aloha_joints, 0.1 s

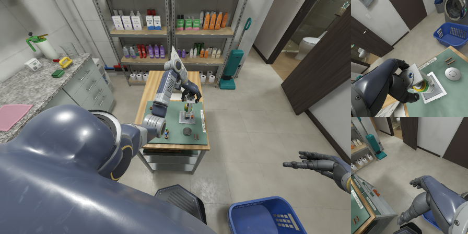R joints 68 35 -47 125 43 -104 61, 435 -262 300, 17 57 -80, 79 -57 -23, 96, tips 15 -12 123, 21 106 124, 4 106 125, -13 107 122, -28 104 102. L joints 16 48 -2 64 35 -99 -64, 590 235 201, -3 5 -100, -51 86 6, 69, tips 15 -4 124, 24 -88 126, 7 -87 125, -10 -40 64, -21 -39 57. Torso joints 735. Head 32 53. Camera 101 33 728, 50 32 -80, 53 -85 -1
[0.282, 0.843, -0.039, 1.124, 0.602, -1.735, -1.114, 0.72, 0.015, -0.004, 0.124, 0.024, -0.088, 0.126, 0.007, -0.087, 0.125, -0.010, -0.040, 0.064, -0.021, -0.039, 0.057, 1.179, 0.607, -0.823, 2.187, 0.748, -1.807, 1.069, 1.00, 0.015, -0.012, 0.123, 0.021, 0.106, 0.124, 0.004, 0.106, 0.125, -0.013, 0.107, 0.122, -0.028, 0.104, 0.102, 0.735, 0.558, 0.929]

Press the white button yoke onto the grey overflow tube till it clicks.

[0.280, 0.844, -0.042, 1.111, 0.601, -1.736, -1.115, 0.72, 0.015, -0.005, 0.124, 0.023, -0.088, 0.126, 0.006, -0.088, 0.125, -0.011, -0.040, 0.071, -0.021, -0.039, 0.058, 1.177, 0.609, -0.823, 2.185, 0.748, -1.806, 1.070, 1.00, 0.015, -0.012, 0.123, 0.021, 0.106, 0.124, 0.004, 0.106, 0.125, -0.013, 0.107, 0.122, -0.028, 0.104, 0.102, 0.735, 0.558, 0.929]
